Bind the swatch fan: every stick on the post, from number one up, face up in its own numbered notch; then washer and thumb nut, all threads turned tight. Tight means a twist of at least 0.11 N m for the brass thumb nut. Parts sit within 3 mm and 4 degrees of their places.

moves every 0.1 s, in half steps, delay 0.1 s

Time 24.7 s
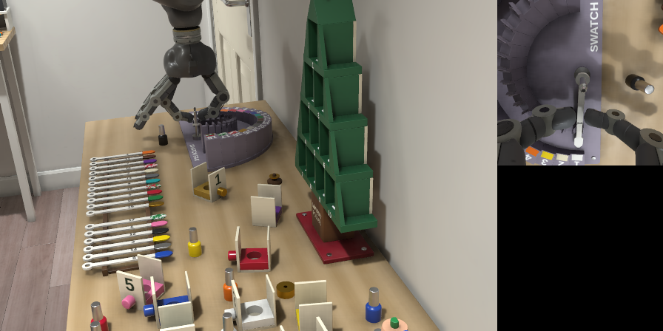C524 R463619581501600492401500488007t500484657i530622658m500514660r470622658e403522514

R500494497485500498500t500500501
R497496497492500500500m500500501e512594486
hold
R496500498
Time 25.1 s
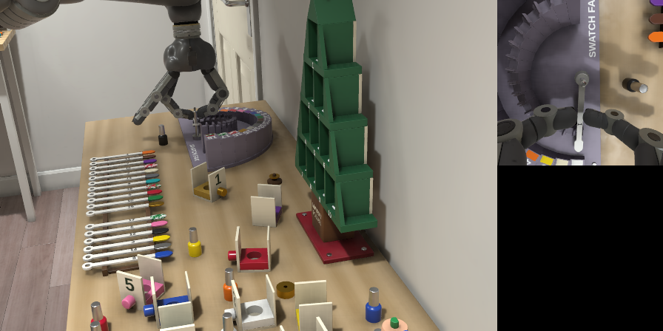C524 R463618580502598483401500488006t500484658i530625656m500514660r470625656e405538512

Re500506500
hold
hold
hold
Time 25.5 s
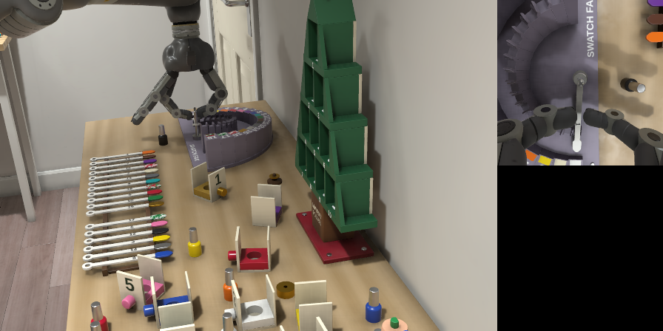C524 R462618580502598482401500488007t500484658i530625657m500514660r470625657e405540512

R500504497e496494504
R500508497e494486508
R501510499e497490506
R501508499500500500500e501500499
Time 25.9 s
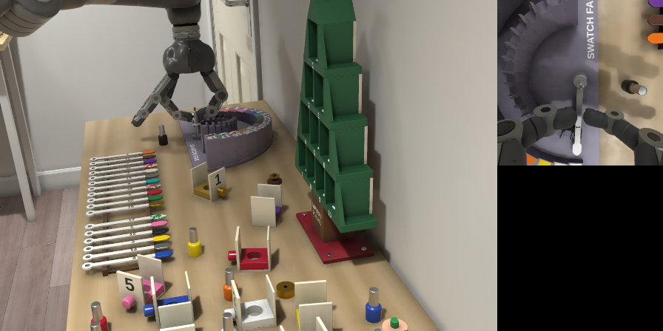C524 R462619580502598482401500488007t500484658i530625657m500514660r470625657e404538513

R501504499
R500500500
hold
hold
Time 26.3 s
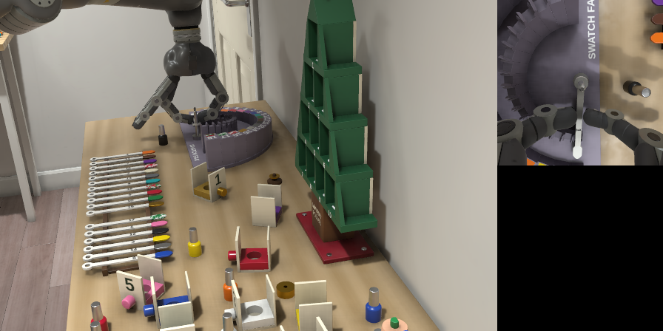C524 R462620580502598482401500488007t500484658i530625657m500514660r470625657e405538512

Rt500504500m500495500
Rt500505500
Rt500505500m500494500
Rt500500499m500499499
